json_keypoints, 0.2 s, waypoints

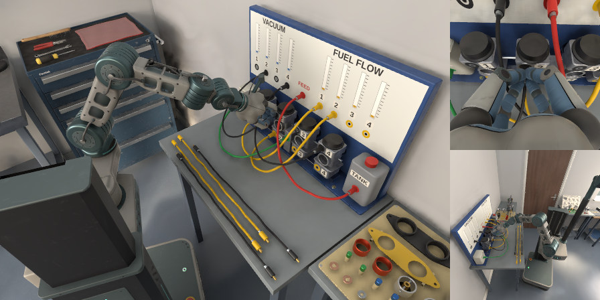R 188 -611 154, 26 -71 -66, -82 19 -54, 4, tips 0 -8 159, 11 0 159, 0 15 157, -15 0 157. Base. Camera -591 -283 800, 70 -14 -70, -26 -96 -7
{"arm": {"points": [157.2, -525.7, 232.4, 198.2, -613.0, 160.0, 178.7, -608.4, 147.3], "thumb": [0.0, -7.8, 158.9], "index": [11.5, 0.0, 159.4], "middle": [0.0, 15.0, 157.3], "ring": [-15.1, 0.0, 157.5]}, "base": [0.0, 0.0, 0.000]}

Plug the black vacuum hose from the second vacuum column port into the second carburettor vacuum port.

{"arm": {"points": [156.0, -523.0, 235.3, 204.8, -612.8, 169.0, 170.2, -604.9, 146.2], "thumb": [0.0, -22.8, 157.9], "index": [22.5, 0.0, 157.4], "middle": [0.0, 23.0, 157.3], "ring": [-23.1, 0.0, 157.5]}, "base": [0.1, 0.0, -0.001]}
